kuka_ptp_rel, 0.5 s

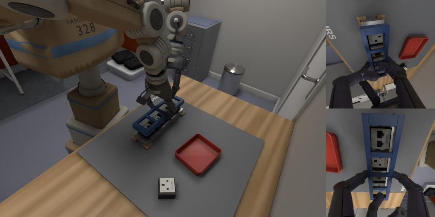R joints 114 19 -123 97 -50 18 5, 425 -141 80, 4 20 -98, -96 26 1, 50, tips 0 -34 145, 0 33 146. L joints 99 -6 -98 70 -55 11 -27, 431 -108 117, 9 -48 -87, 93 -26 24, 0, tips 0 1 147, 0 -12 108. Torso joints 536. Base. Camera 585 -581 497, -25 71 -66, 93 37 6

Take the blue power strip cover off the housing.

R: PTP_REL {A1 2.35, A2 7.00, A3 1.39, A4 23.45, A5 -0.21, A6 -11.30, A7 12.19}
R: GRIP(35.6)
L: PTP_REL {A1 0.19, A2 -0.02, A3 0.10, A4 -0.10, A5 -0.14, A6 0.20, A7 0.01}
